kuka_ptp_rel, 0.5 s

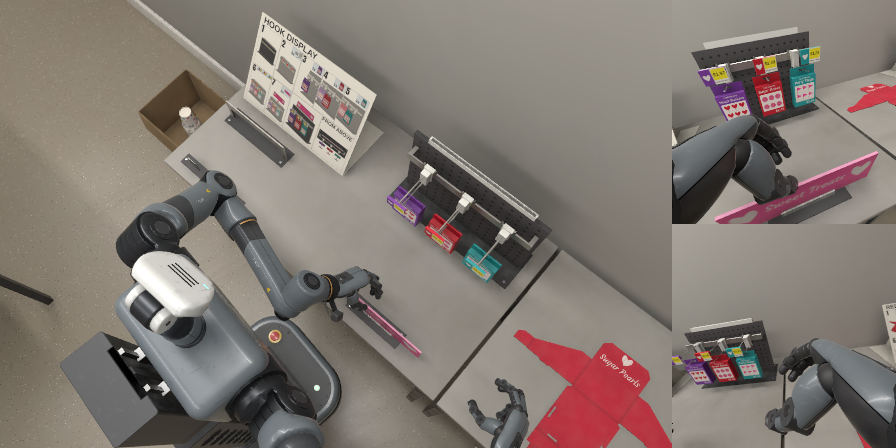R joints 26 129 -64 104 -154 -45 -53, 420 -452 301, 17 72 -67, 98 -16 7, 53, tips 16 12 124, 27 82 125, 6 82 125, -13 40 66. L joints 38 30 -84 124 -5 -82 118, 392 -110 149, 8 -45 -89, -99 -14 -2, 26, tips 16 -26 124, 25 -68 125, 6 -68 124, -13 -40 67. Torso joints 695. Base. Camera 176 -340 1584, 19 29 -94, 76 -65 -5

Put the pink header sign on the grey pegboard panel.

R: GRIP(53.5)
L: PTP_REL {A1 -0.70, A2 0.21, A3 -0.59, A4 -0.19, A5 -0.94, A6 0.46, A7 0.38}
L: GRIP(26.4)
